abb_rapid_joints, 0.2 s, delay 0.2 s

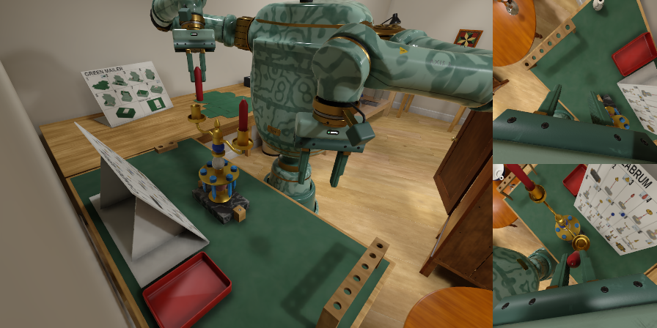R joints 107 51 -79 132 129 -95 -127, 369 -119 381, 18 32 -93, 87 -50 -1, 20. L joints 90 69 -79 120 130 -118 -50, 402 319 282, 0 0 -100, 64 -77 0, 50. Torso joints 352. Base. Camera 756 485 546, -59 -60 -54, -73 69 3
T_ROB_R: MoveAbsJ [107.1,50.8,-78.9,132.5,128.7,-95.1,-127.4], vmax, fine, tool0;
T_ROB_R: g_MoveTo 19.7;
T_ROB_L: MoveAbsJ [90.0,68.9,-78.9,120.1,130.2,-117.7,-49.6], vmax, fine, tool0;
T_ROB_L: g_MoveTo 50.2;
Set_torso [351.7];
Set_base [0.0,0.0,0.0];

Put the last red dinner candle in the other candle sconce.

T_ROB_R: MoveAbsJ [107.4,49.9,-78.7,132.0,128.8,-94.9,-127.0], vmax, fine, tool0;
T_ROB_R: g_MoveTo 0.5;
T_ROB_L: MoveAbsJ [89.9,69.0,-78.9,120.1,130.2,-117.6,-49.7], vmax, fine, tool0;
Set_base [0.2,-0.1,0.0];
